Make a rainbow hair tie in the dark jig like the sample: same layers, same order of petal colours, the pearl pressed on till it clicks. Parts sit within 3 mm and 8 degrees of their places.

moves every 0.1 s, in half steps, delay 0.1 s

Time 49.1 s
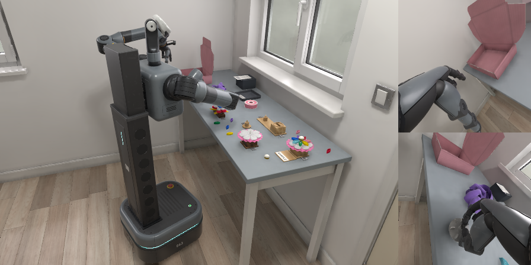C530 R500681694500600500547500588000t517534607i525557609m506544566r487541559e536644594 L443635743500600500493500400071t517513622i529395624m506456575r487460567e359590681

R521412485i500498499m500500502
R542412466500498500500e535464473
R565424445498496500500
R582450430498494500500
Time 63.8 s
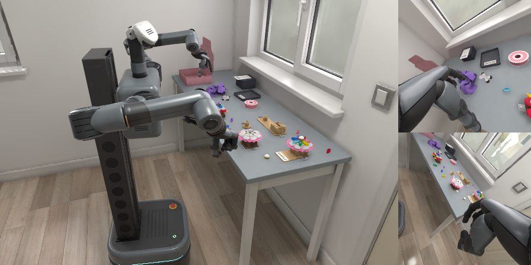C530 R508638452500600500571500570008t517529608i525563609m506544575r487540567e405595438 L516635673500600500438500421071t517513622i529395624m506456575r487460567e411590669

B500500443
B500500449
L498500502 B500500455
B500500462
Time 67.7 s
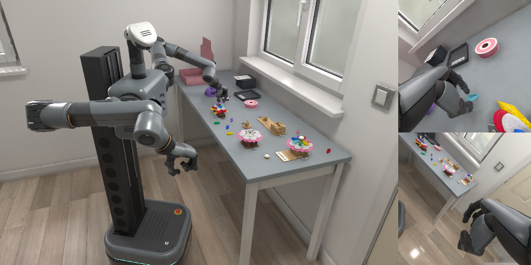C530 R482638434500600500586500551008t517529608i525563609m506544575r487540567e379592445 L533681674500600500427500431009t518473623i525439623m506456574r487460566e437590667

hold
hold
Li500498501
L502500498
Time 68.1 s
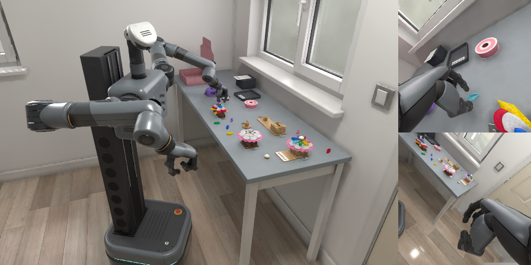C530 R482638434500600500586500551008t517529608i525563609m506544575r487540567e379592445 L533681674500600500427500431013t517474623i525433625m506456575r487460567e436590667

hold
L502498500
hold
hold
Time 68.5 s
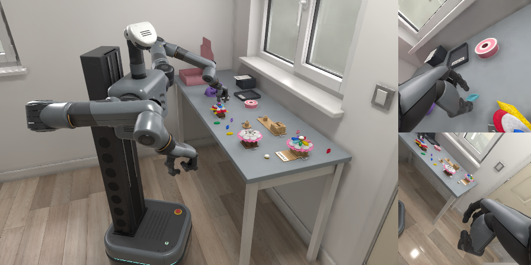C530 R482638434500600500586500551008t517529608i525563609m506544575r487540567e379592445 L533680674500600500427500431014t517475623i525433625m506456575r487460567e437590667

hold
L500502502500504500500
L501504504500508500500
L501506508500512500500
L501508506
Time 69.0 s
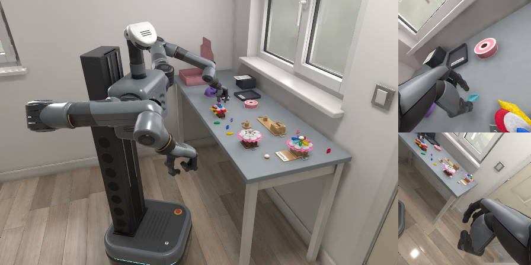C530 R482638434500600500586500551008t517529608i525563609m506544575r487540567e379592445 L533681675500600500424499435014t517475623i525433625m506456575r487460567e437590667

L500510502
L500512500
L500512500
L500512500
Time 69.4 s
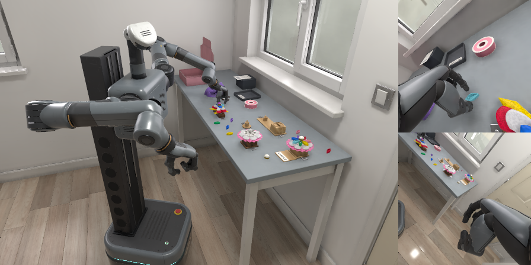C530 R482638434500600500586500551008t517529608i525563609m506544575r487540567e379592445 L533684675500600500423500436014t517475623i525433625m506456575r487460567e438590667

L500512500
L500512500
L500510500
L500500500
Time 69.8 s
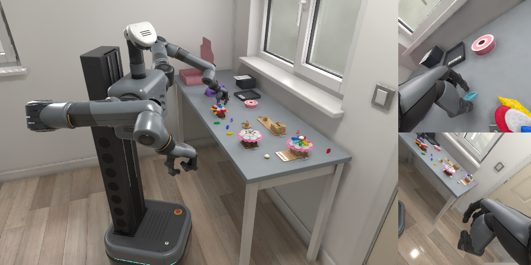C530 R482638434500600500586500551008t517529608i525563609m506544575r487540567e379592445 L533685675500600500423500436013t517474623i525433625m506456575r487460567e439590667

hold
L500500500
hold
hold
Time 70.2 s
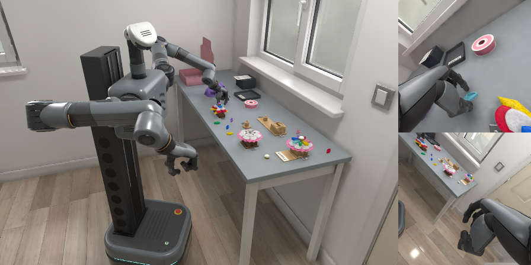C530 R482638434500600500586500551008t517529608i525563609m506544575r487540567e379592445 L533685675500600500423500436014t517474623i525433625m506456575r487460567e439590667

hold
L501498496t500496500i499505500
Lt500495500
L498498498t500495500i499506500
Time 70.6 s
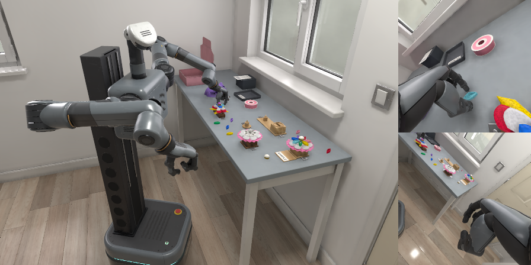C530 R482638434500600500586500551008t517529608i525563609m506544575r487540567e379592445 L533685675500600500423500436008t517471623i525437625m506456575r487460567e439590667

Lt500496500i499506500
Lt500496500i499506500
Lt500496500i499506499
Lt501498500i500504499
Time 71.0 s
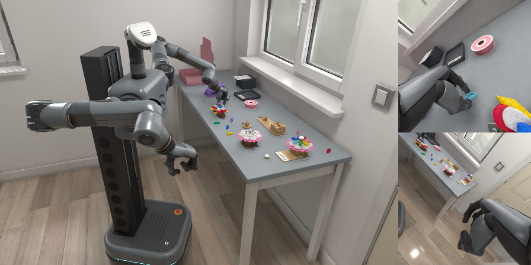C530 R482638434500600500586500551008t517529608i525563609m506544575r487540567e379592445 L533685675500600500423500436004t516469624i525441626m506456575r487460567e438590667

Lt501494498i500507497m500500498r500500498
Lt501492498i499508497m500500497r500500497
Lt501492497
Lt501491497i499509497m500500497r500500497
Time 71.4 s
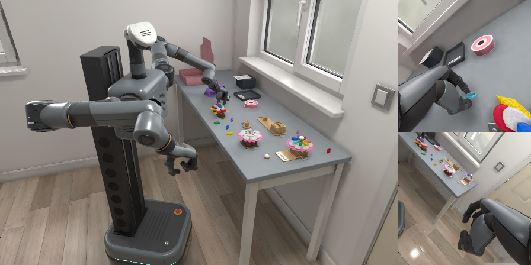C530 R482638434500600500586500551008t517529608i525563609m506544575r487540567e379592445 L533685675500600500423500436002t516468623i524442625m506456572r487460564e438590667

Lt502491498m500500497r500500497
Lm500500497
Lt503492498m500500497r500500497
L500496498
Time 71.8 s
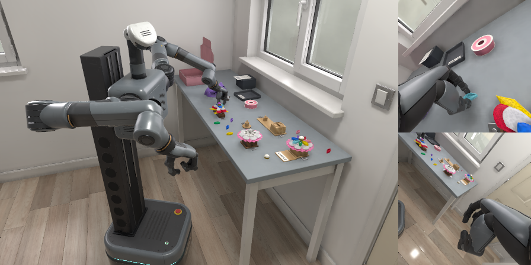C530 R482638434500600500586500551008t517529608i525563609m506544575r487540567e379592445 L533685675500600500423500436002t516468623i524442625m506456568r487460560e439590667

L500478498m500500497r500500497
L500456498
L502430490m500500497r500499498
L504412474500498500500e463500490
